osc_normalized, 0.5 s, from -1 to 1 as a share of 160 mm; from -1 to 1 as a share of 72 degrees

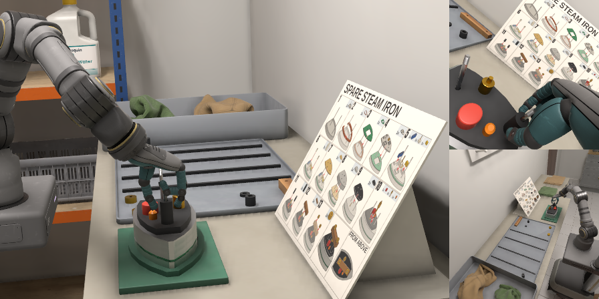R 407 -371 113, 1 17 -99, 100 1 1, 15, tips 13 20 104, 13 59 105, 6 37 62. Base. Camera 355 -1471 467, 13 96 -24, 99 -15 -4

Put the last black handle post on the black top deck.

[0.004, 0.040, 0.172, 0.000, 0.000, 0.000, 0.47, -0.001, -0.030, 0.000, 0.000, 0.026, 0.000, 0.000, 0.000, 0.000, 0.000, 0.000, 0.000]
